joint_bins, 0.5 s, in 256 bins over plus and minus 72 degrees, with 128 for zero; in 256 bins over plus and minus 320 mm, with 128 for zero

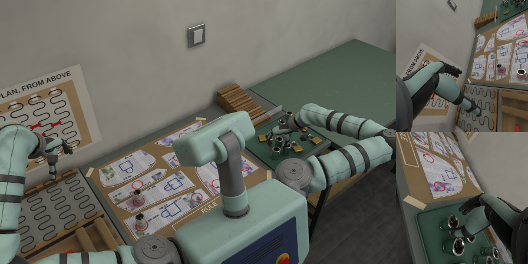R joints 110 135 -107 124 132 -52 -22, 382 -435 876, 0 0 -100, 83 56 0, 44, tips 13 11 105, 18 67 105, 4 68 106. L joints 104 102 -45 99 154 -106 29, 465 328 1142, 0 0 -100, -77 64 0, 81, tips 13 10 103, 18 -89 104, 3 -90 105. Torso joints 129. Base. Camera -291 334 1800, 65 -39 -65, -53 -84 -3

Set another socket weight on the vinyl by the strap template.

127 125 119 128 123 139 121 98 128 131 128 128 125 128 128 125 128 128 128 128 128 128 128 128 255 128 128 128 128 128 128 128 128 128 128 128 128 128
